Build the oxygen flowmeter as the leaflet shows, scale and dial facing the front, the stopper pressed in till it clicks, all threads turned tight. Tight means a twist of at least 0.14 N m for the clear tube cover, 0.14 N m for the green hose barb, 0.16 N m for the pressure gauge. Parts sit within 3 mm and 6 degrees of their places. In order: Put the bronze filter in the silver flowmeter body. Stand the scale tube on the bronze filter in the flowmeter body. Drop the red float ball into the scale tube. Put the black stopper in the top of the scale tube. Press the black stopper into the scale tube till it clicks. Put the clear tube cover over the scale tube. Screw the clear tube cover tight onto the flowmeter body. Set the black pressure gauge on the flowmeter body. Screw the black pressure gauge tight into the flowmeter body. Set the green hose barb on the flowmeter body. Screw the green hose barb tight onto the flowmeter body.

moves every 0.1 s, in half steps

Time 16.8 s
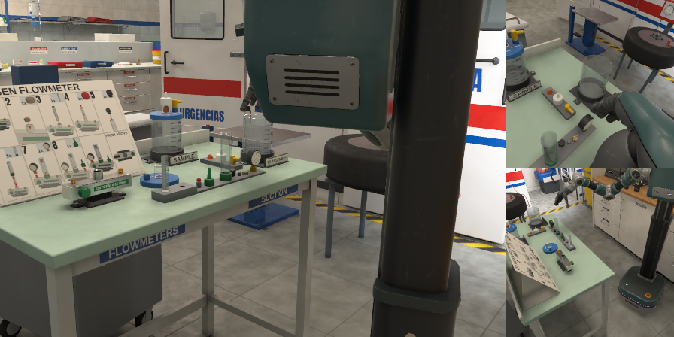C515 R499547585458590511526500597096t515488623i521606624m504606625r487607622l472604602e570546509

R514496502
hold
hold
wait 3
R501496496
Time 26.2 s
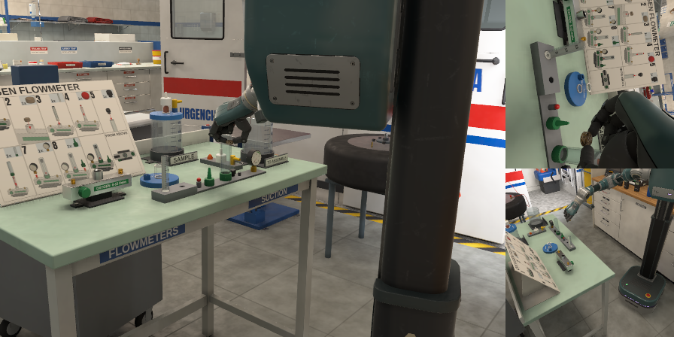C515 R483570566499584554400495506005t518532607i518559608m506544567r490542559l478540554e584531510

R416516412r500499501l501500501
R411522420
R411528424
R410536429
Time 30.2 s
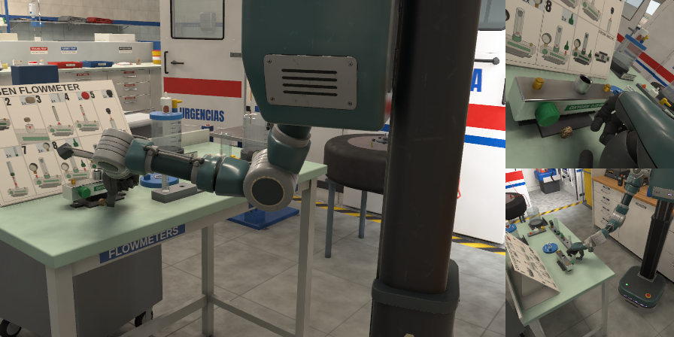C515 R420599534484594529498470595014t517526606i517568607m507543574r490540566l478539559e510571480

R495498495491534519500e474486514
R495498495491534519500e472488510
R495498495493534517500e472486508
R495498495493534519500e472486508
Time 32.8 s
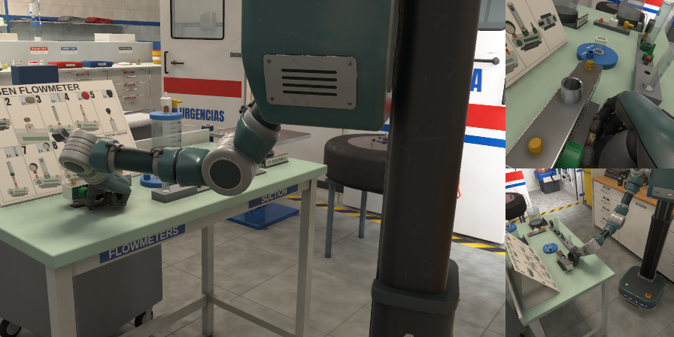C515 R412605537468590530562496578007t517531606i518563607m507543574r490540566l478539559e492564478

Rt500502500i500496500
Rt500499500i500499500m500500499
Rt500501499i500499499m500500497r500500497l501500498
R503496494
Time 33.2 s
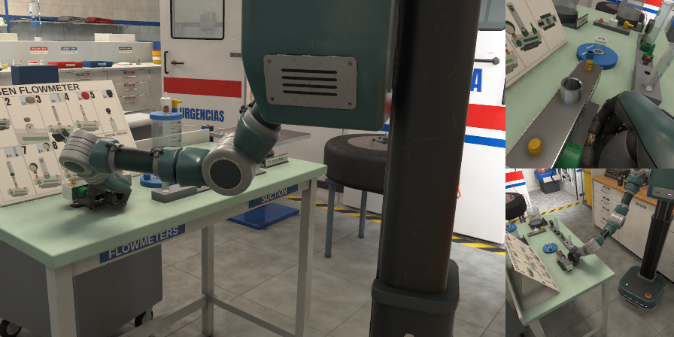C515 R412605537468590530562496578006t517531606i518561607m507543573r490540565l479539559e492564478

R507490491t501503499i501497499m500500497r500500497l501500497
R512484490500496498500m500500497r500500497
R509484491499492492500m500500497l500500498
R507486493498486484500i500497499m500500497r499501498l500500498
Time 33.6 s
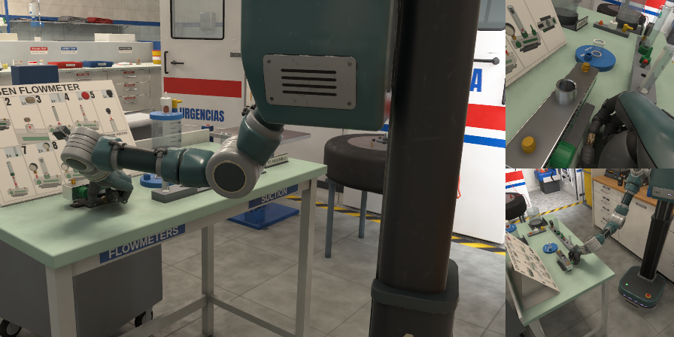C515 R414603535469591529560495580005t518532606i519561607m507543569r491540562l479540556e494565478

R505490493498480475500t500502499r499501498l500501498
R505490495498474471500m500501498
R507490495499474469500
R509488497499474469500e502492525
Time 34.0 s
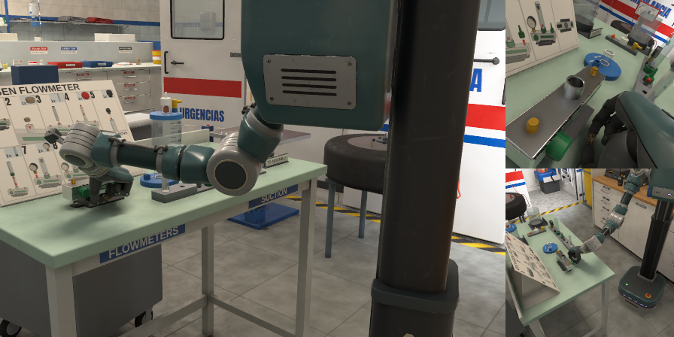C515 R415602534483596524545486588005t518532606i518561608m507544567r490541560l479541554e494564480

R511490496498474471500e504492525
R513490496498474471500
R515492494498474471500
R517492497498474471500
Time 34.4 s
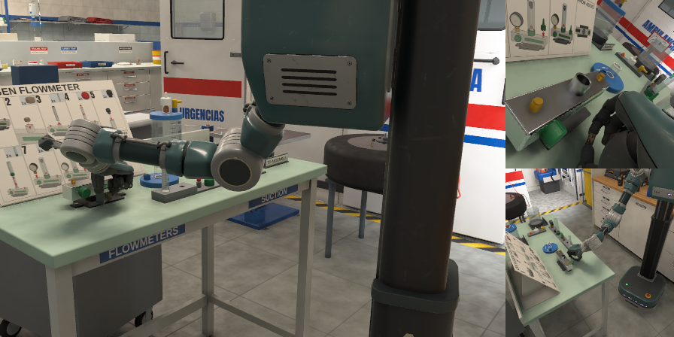C515 R418600534499598521524480595005t518532606i518561608m507544566r490541560l479541554e495563484

R521492497497474469500
R521494497497474469500
R521496497498474471500
R521498497498474471500
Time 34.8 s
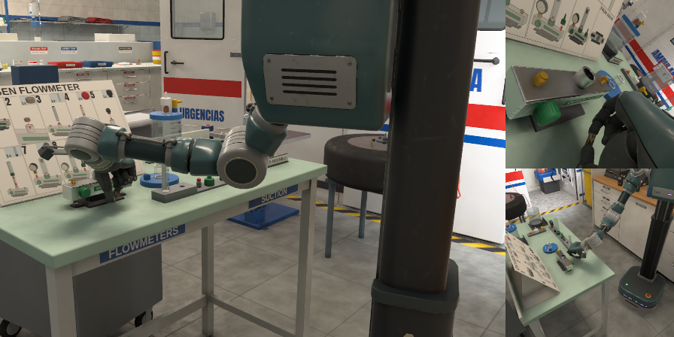C515 R423599534515597521502479598005t518532606i518561608m507544566r490541560l479541554e498563488

R521498497498474471500
R516500498498474471500
R515504496498474471500
R512506498499474469500
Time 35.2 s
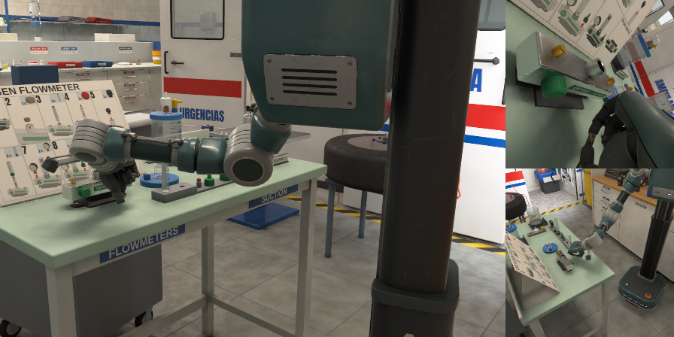C515 R427599533531592524480482596005t518532606i518561608m507544566r490541560l479541554e500562491

R510506498499474469500
R509508497498476471500
R505510497498476471500
R503510496498474471500
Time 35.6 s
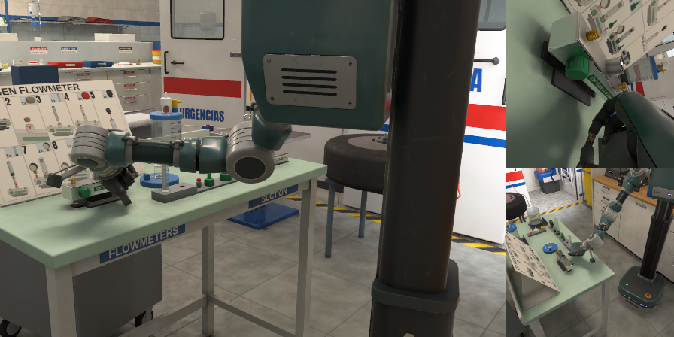C515 R429601534545584529460490591005t518532606i518561608m507544566r490541560l479541554e500561493

R501508496498474471500
R501510496497480477500
R500512498
R500512498
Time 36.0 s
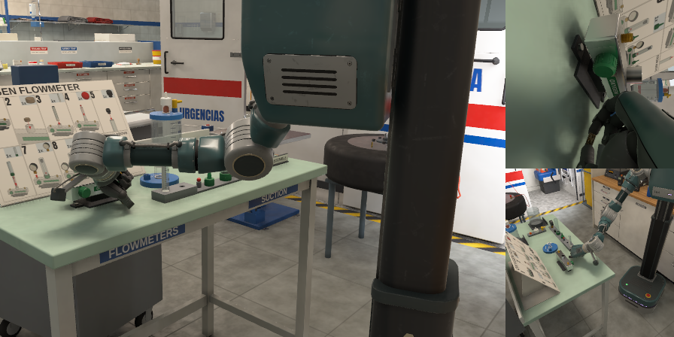C515 R429603534553577535447498585005t518532606i518561608m507544566r490541560l479541554e499560494

hold
R501500496
hold
hold
Rt499501500r500501499
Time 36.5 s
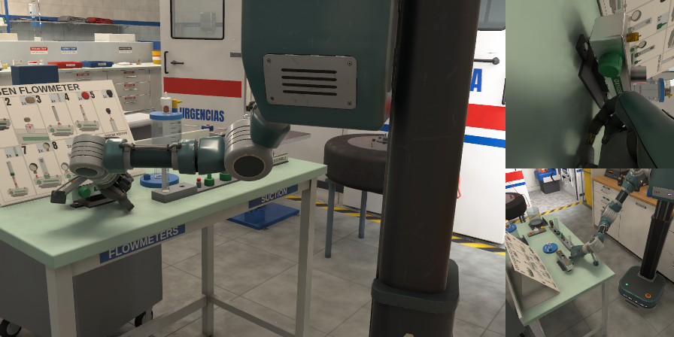C515 R429604533553577535447498585005t518532606i518561608m507544566r490541560l479541554e499560493

Rt500501500i500499500r500501500
Rt500499500i500501500r500499500
Rr500499500
Rt500498500i500502499
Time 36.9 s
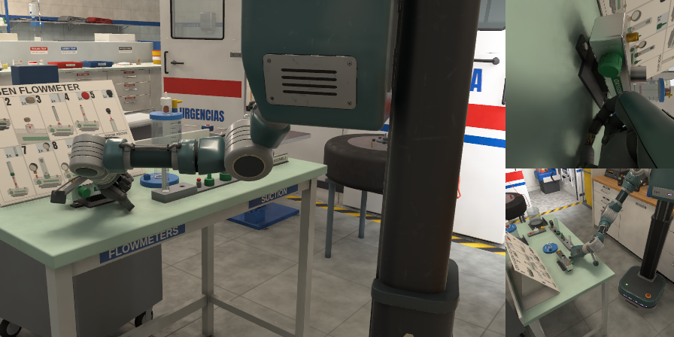C515 R429604533553577535447498585007t518531606i518562608m507544566r490540560l479541554e499560493

Rt500497500i500502500
Rt500494500i499506500m500500501r500500501l500500501
Rt499496500i499505500m500499504r500500502l500499502
Rm500499505l501498503
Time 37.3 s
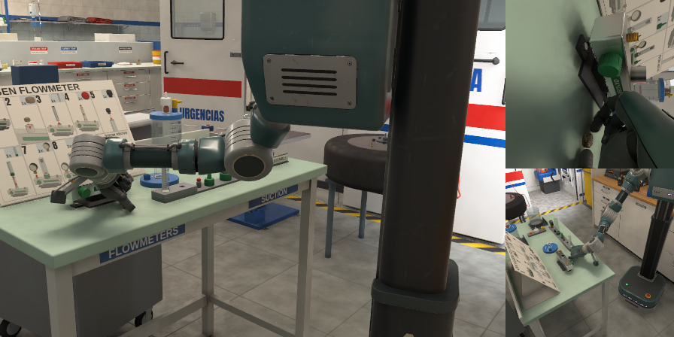C515 R429604533553577535447498585014t518526606i517567608m507544568r490540560l478540555e499560493

Rm500500505r500500502l501498503
Rm500500504r500500502
Rr500500502l500500502
Rr500500502
Rr500500502
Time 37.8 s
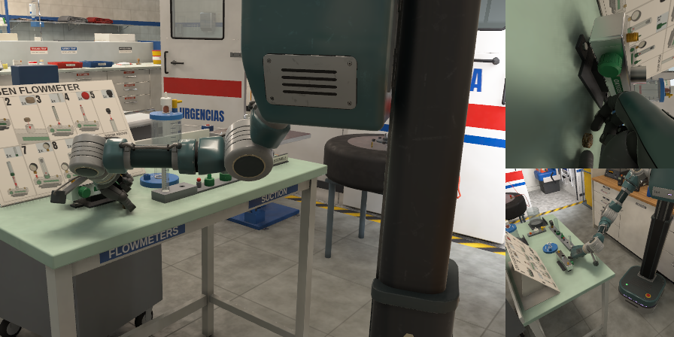C515 R429604533553577535447498585015t517526606i517568608m507543574r490540564l479539558e499560493

Rr500500502l500500501
hold
R502496498497498506500
R502494498489494519500
R502492498481492530500e549508524
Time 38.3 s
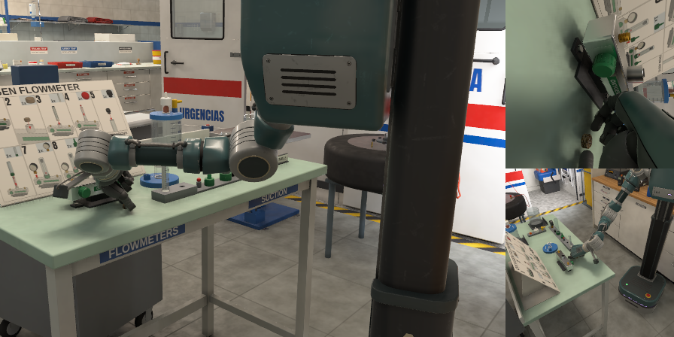C515 R428604533546583532445498584015t517526606i517568608m507543574r490540566l478538559e502561494

R504492499477492533500
R504494501477492533500
R502494498479492533500
R502494498479492533500
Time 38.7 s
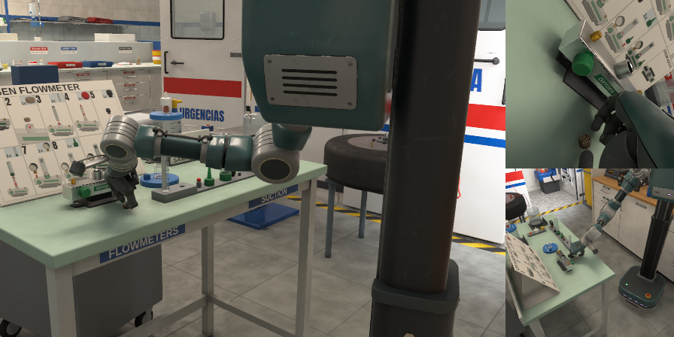C515 R428603533523595521441497581015t517526606i517568608m507543574r490540566l478538559e513563498

R504494499479492533500
R504496501477492533500
R504496501479494533500
R502496500484494528500
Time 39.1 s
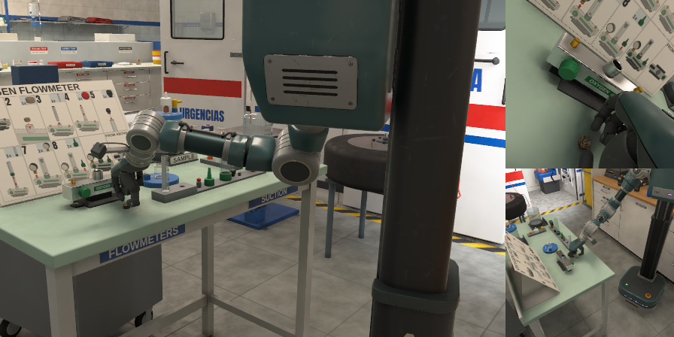C515 R427602533500600507438495578015t517526606i517568608m507543574r490540566l478538559e524564500

R502498498492496515500
R502498498
hold
hold
hold
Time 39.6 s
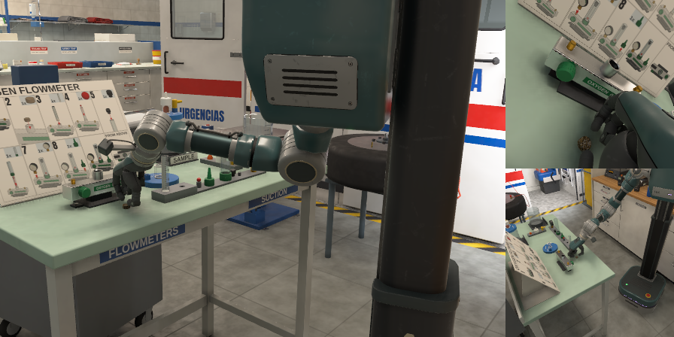C515 R427602533496600504437494577015t517526606i517568608m507543574r490540566l478538559e527564500

hold
R500500498
R500502498
hold
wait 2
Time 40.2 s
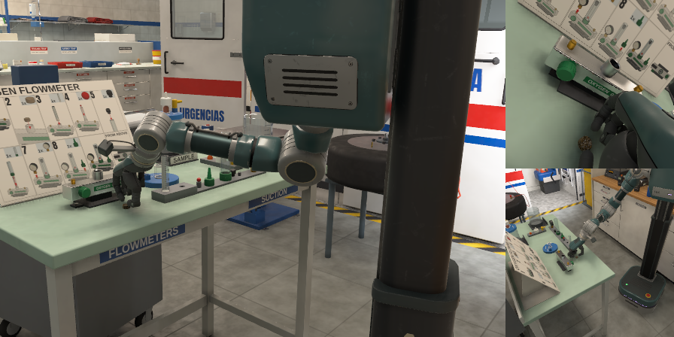C515 R427602533496600504437494577015t517526606i517568608m507543574r490540566l478538559e527564500

R500506498
R500512500
R502516500498502500500
R502514498
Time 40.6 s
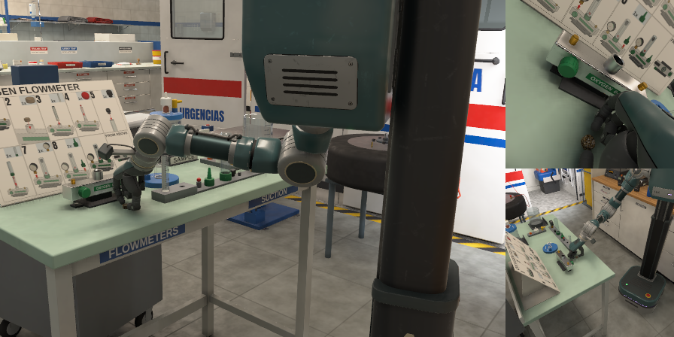C515 R427605533496600503437495578015t517526606i517568608m507543574r490540566l478538559e527565500

R502508498500500500500
hold
hold
R500502498t501502501i500497500
Rt501504501i501495500
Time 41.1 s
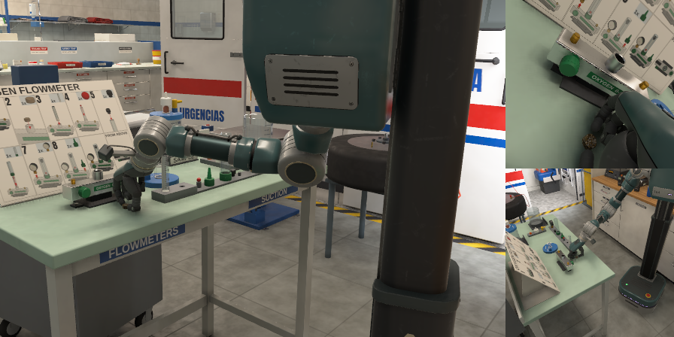C515 R427605533496600504437495578013t517527606i517567608m507543574r490540566l478538559e527565499

hold
Rt501503500i501495500
Ri500495500
Rt500502500i500495500
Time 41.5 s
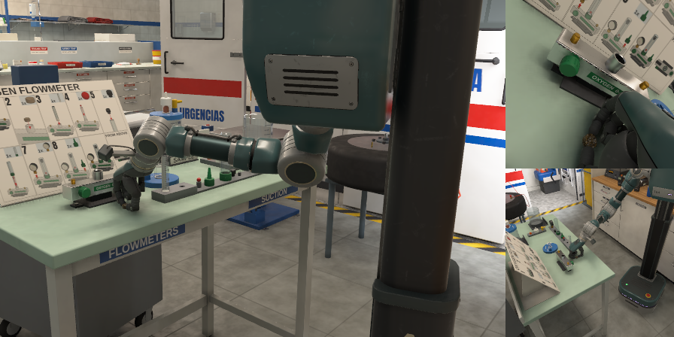C515 R427605533496600504437495578007t517530606i518561608m507543574r490540566l478538559e527565499

Rt500500501i499500500
Rt500501500i500499499m500500499r500500499l500501500
Rt500501499i500498498m500500497r500500497l501501498
R502494498t501502499i501496499
R502486498m500500497r500500497l501500497
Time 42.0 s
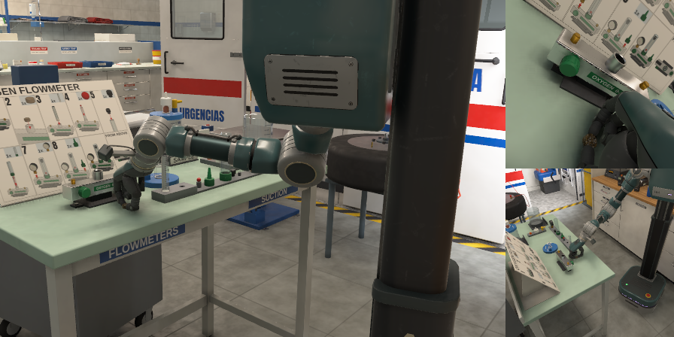C515 R427605533496600504437495578005t518531606i518560608m507543571r490540563l479539557e527565499

R506474501t500502500m500500497r500500497
R507466505500498500500m500500497l500500498
R498450516500496500500m500500497r500501498l500501498
R482436526500494500500
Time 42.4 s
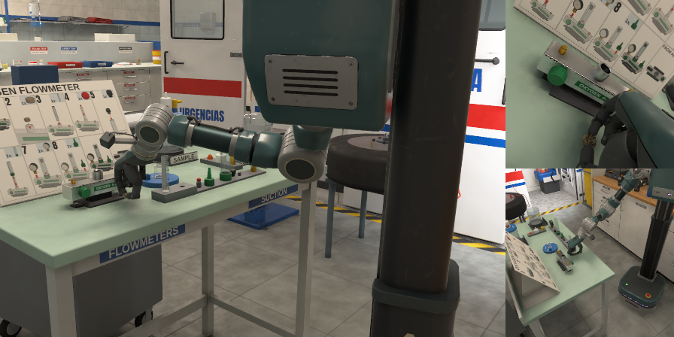C515 R427597536496600504436495576005t518532606i518560608m507543567r490541560l479540555e527563502

R461426532500494500500e456468536
R446430536500494500500
R432440536500494500500
R430458532500494500500m500501499r499501499l500500499
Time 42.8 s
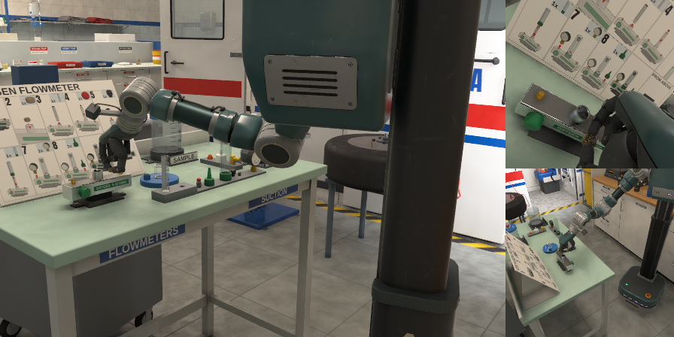C515 R416584543496600503433495574005t518532606i518560608m507544567r490541560l479540554e516557508

R438484523500494502500
R453504513502494502500
R477508505
hold
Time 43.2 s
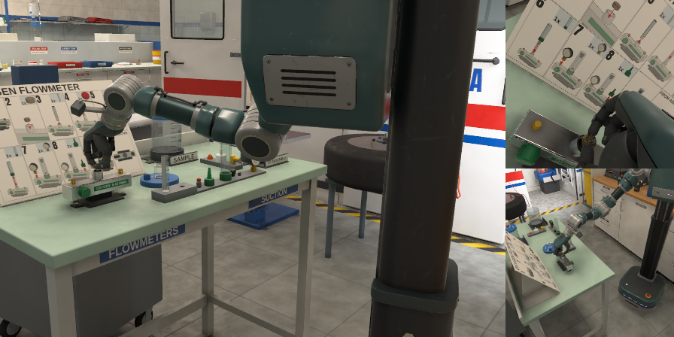C515 R407584546496600503430495571005t518532606i518560608m507544566r490542559l478540553e506553507

R502500498500500500500
hold
hold
R501506496
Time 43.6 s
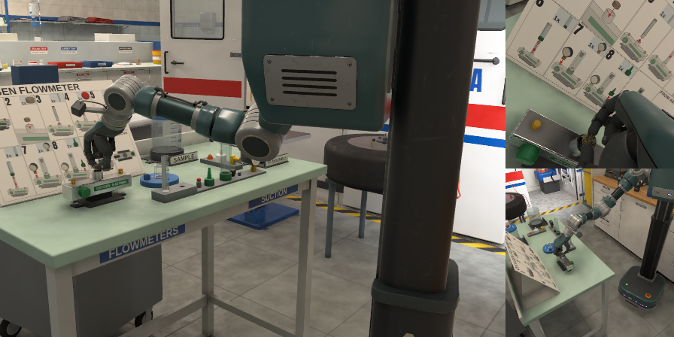C515 R408585547496600503430495571005t518532606i518560608m507544566r490542559l478540553e506553507

R503510496
R503510496
hold
hold
Rt500501499i500498499
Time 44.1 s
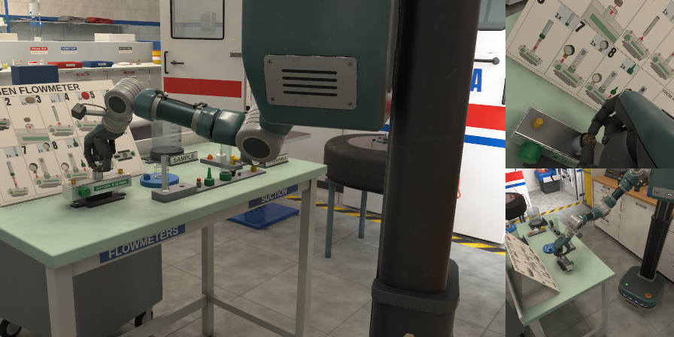C515 R408586546496600503430495572005t518532606i518560608m507544566r490542559l478540553e507554507

Rt500500501i500499500
Rt500499500i500501500
Rt500498500i500502500
Rt500497500i500503500
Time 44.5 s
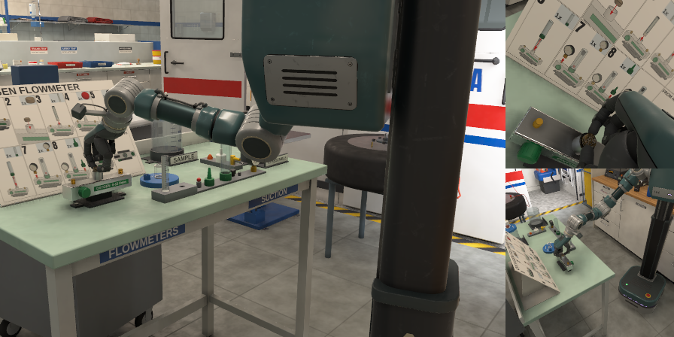C515 R408586546496600503430495572007t518531606i518562608m507544566r490542559l478540553e507554507

Rt500496500i500503500
Rt500495500i500504500
Rt500495501
Ri500501500
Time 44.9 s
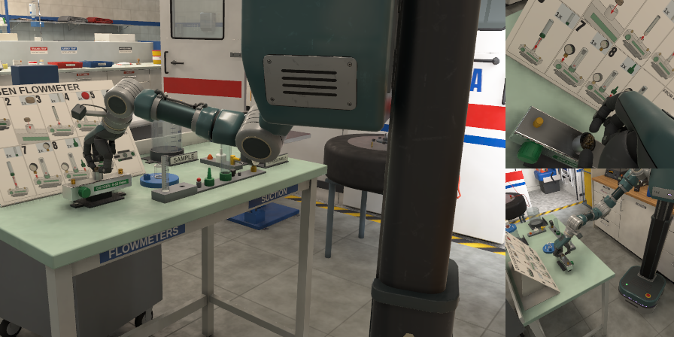C515 R408587546496600503430495572014t518526606i518566608m507544566r490542559l478540553e507554507

Rt499501500i499501500m500499504r500499503l500499502
Rm500499505r500498503l501498503
Rm500500506r500498504l501498503
Rt500501500m500500504l501499502
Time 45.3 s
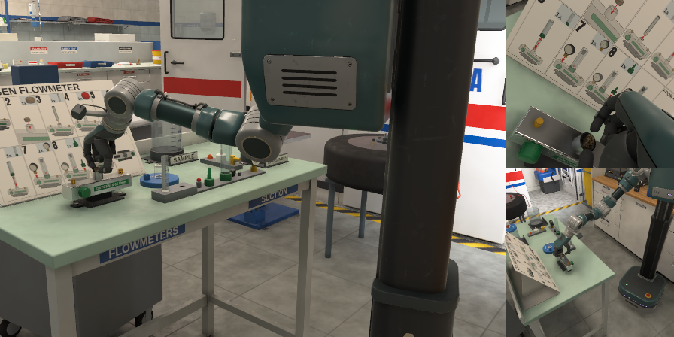C515 R408586546496600503430495572013t517527606i517567608m507543571r490540562l479538556e507554507

Rr500500502l500500502
Rm499500502r500500502
R500498498502502500500t500502500i500497500r500501503l500501502
R501498496502510500500t500505500i500495500m500500501
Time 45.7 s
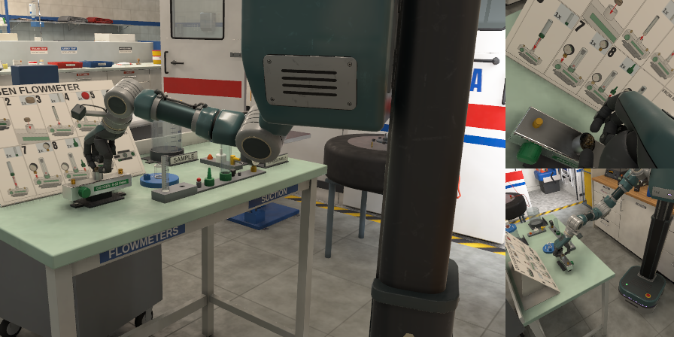C515 R408586547496600504431495572012t517528606i517566608m506543574r490540566l478539559e507554507

R501498496500516500500
R501498496500514500500t501499500i501495500
Rt501499499i500499499
Rt501502498i501497498m500500499r500500499l501500499
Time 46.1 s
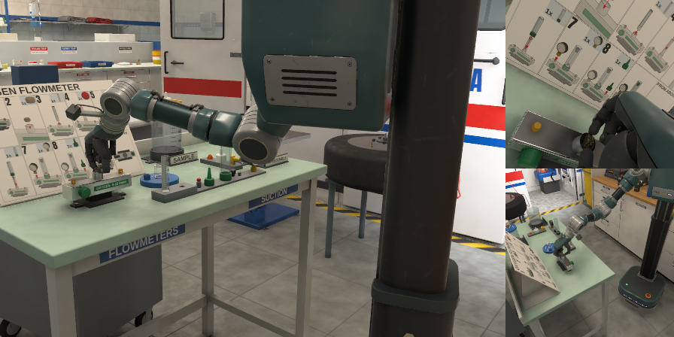C515 R408586546496600504437495577010t517528606i518562608m506543574r490540566l478539559e505555506

Rm500500497r500500497l501500497
Rt500503499
Ri500496499m500500497r500500497
Rm500500497r500500497l500500498
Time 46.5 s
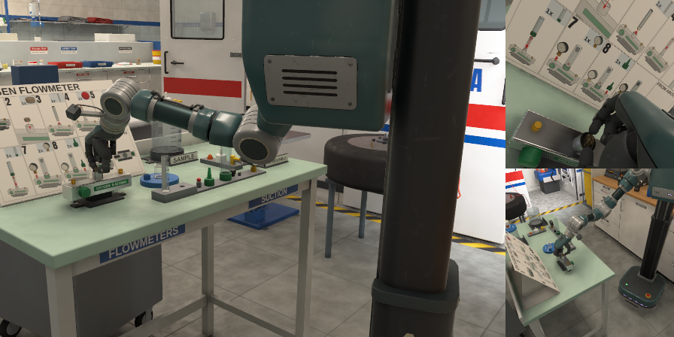C515 R408586546496600504437495577009t517529607i518563608m507543571r490540563l479539556e505555505

R500498498m500500497
R500492498
R500484498i501496498m500500497r500501498l500501499
R500476498
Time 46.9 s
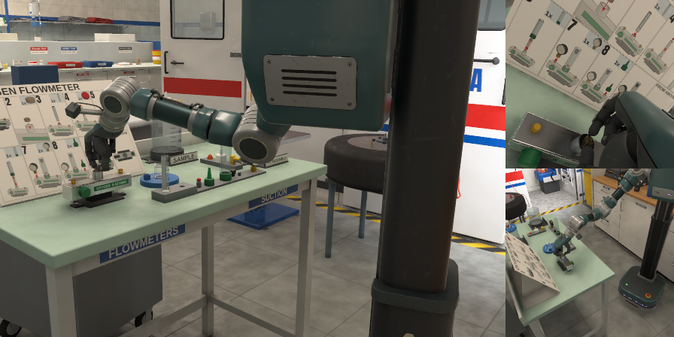C515 R408585546496600504437495577006t517530606i518560607m507544567r490541560l478540555e505554506

R503476496t500503499i500497499m500501499l500501499
Ri500498500r500501499
Rt500504501i500497501m500500508r500499506l501499505
Rt500504501i500496501
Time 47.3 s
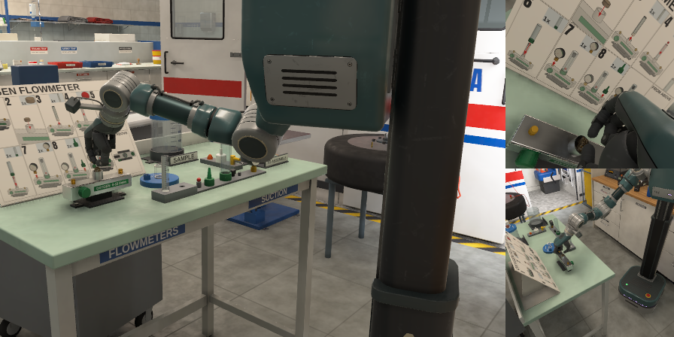C515 R408583546496600504437495577001t517534606i519557607m507543571r490540563l479539557e505554506

R500498498t500504501i500496501
Rt500503500i501495500r500500502l500500502
Rt500503500
Rt500503500
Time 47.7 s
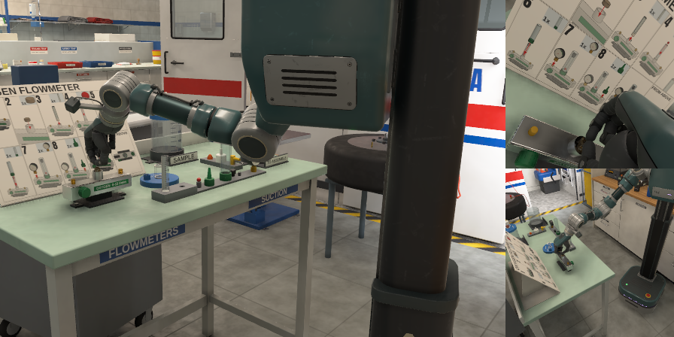C515 R408583546496600504437495577000t518538607i519552608m507544574r490540566l479539560e505554506

R502498498500502500500t500498500i499506500
R503498496500516500500t500492501i498512500
R501498496502530500500t500491500i498512500
R499498494502538500500
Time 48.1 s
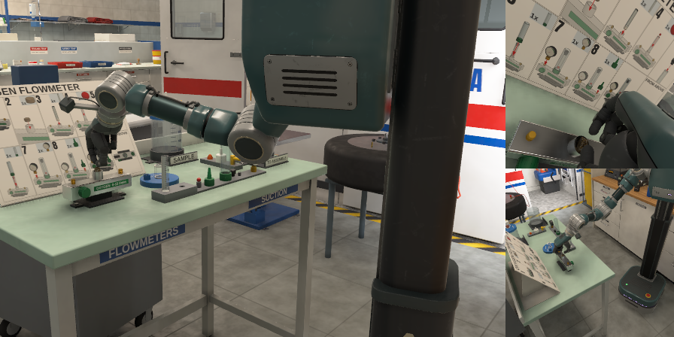C515 R408582546496600504448494585008t517531607i518564608m507544574r490540566l479539560e503554505

R501498496502540500500
R503498496500540500500
R503498496500538500500
R502498498500538498500
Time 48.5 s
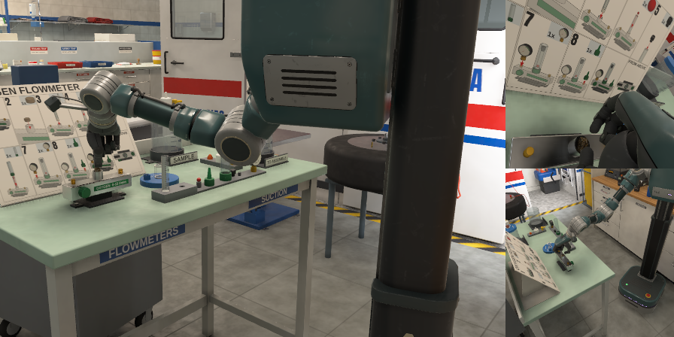C515 R408583546498600505473495596010t517529607i517565608m507544574r490540566l479539560e496554500

R501498496502540498500
R501498496502540500500
R503500496502538500500
R503498496500538500500
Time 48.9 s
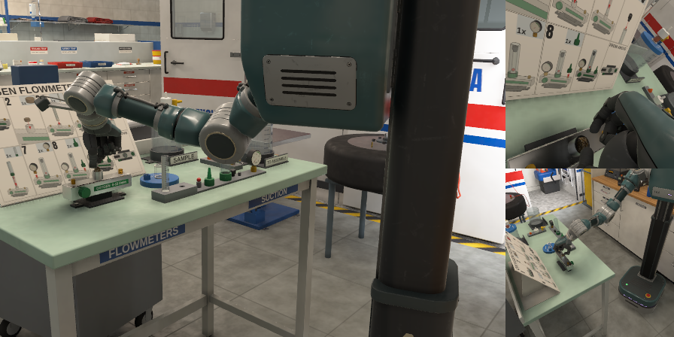C515 R408583546499600506500494600010t517529607i517565608m507544574r490540566l479539560e489552496

R501498496500540498500
R501498496500540498500
R501498496502538500500
R503498496502538500500
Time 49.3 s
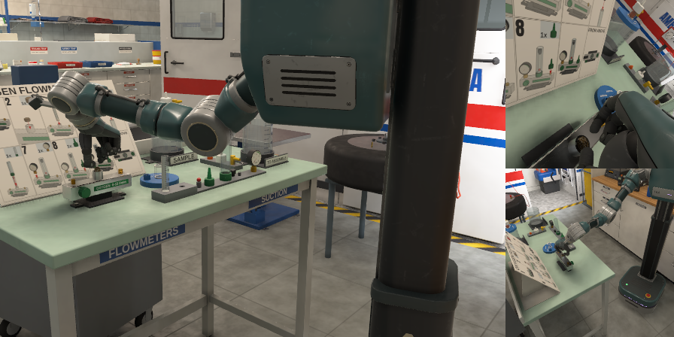C515 R408583545501600505527495596010t517529607i517565608m507544574r490540566l479539560e481548492

R502498498500540500500
R500498498500540500500
R500498498502538500500
R503498496502538498500
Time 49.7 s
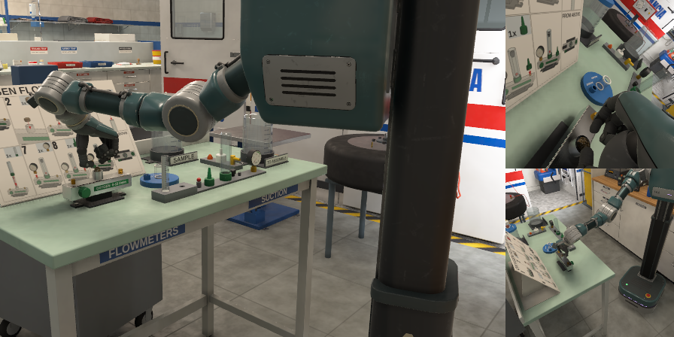C515 R408584545502600505553495585010t517529607i517565608m507544574r490540566l479539560e473541490

R503496496500538498500
R503496496500536500500
R503498496500534500500
R505496497502528500500
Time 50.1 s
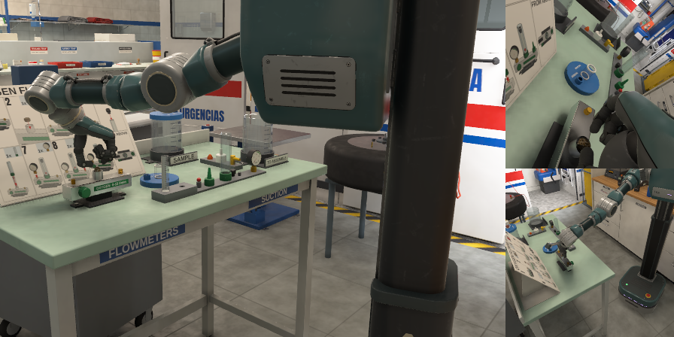C515 R408584545504600504572495569010t517529607i517565608m507544574r490540566l479539560e464527489

R507494493500516500500
hold
hold
hold
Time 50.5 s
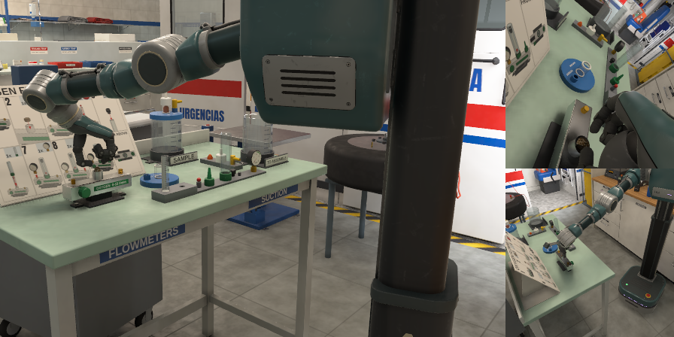C515 R408584545504600503575495566010t517529607i517565608m507544574r490540566l479539560e460518488

hold
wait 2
R505500497509502505500
R505502495516504513500
R509506493520506515500
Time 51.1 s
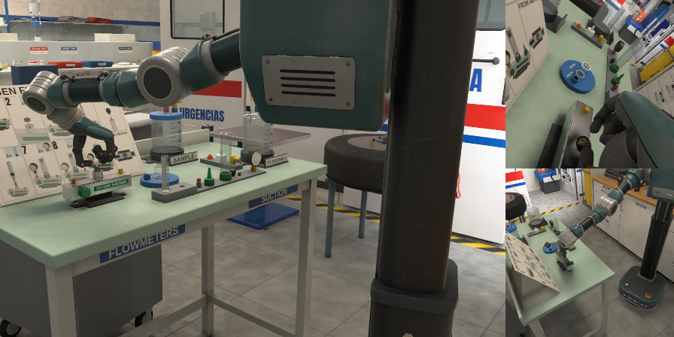C515 R408584545500600509576494564010t517529607i517565608m507544574r490540566l479539560e463528488

R509504493521508519500
R507504495525510522500
R505506495529510523500
R503508494527508520500
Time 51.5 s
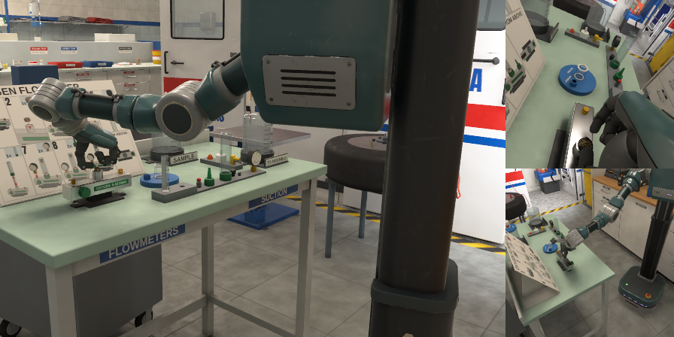C515 R408585546487596526581495558010t517529607i517565608m507544574r490540566l479539560e471541486

R503512494518506515500
R503512496509502507500
hold
hold
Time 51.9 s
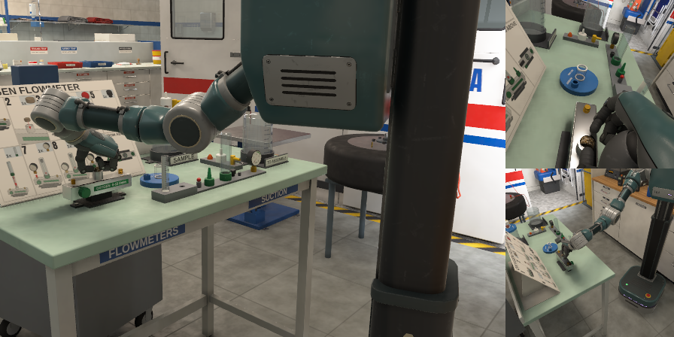C515 R408587546482592535583495556010t518530606i517565608m507544574r490540566l479539560e474546485

Rt500499500
R502500498
hold
R500500498
R498502500498498500500
R498504502
